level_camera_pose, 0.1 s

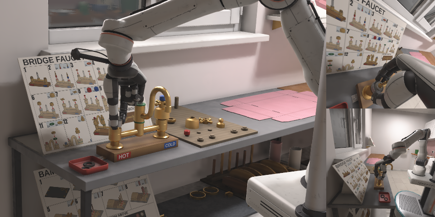R -115 445 1514, 0 100 -1, 9 1 100, 35, tips 22 36 177, 34 93 179, 9 92 178, -14 61 80, -32 59 72. Base. Camera 559, 1 26 97, 100 -4 0
R471611628500600499509501600035t500500500i500500500m500500500r500500500l500500500 B500500500

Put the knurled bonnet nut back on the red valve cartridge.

R471611628500600500480500598045t499495499i500506499m500506500r501496504l500499502
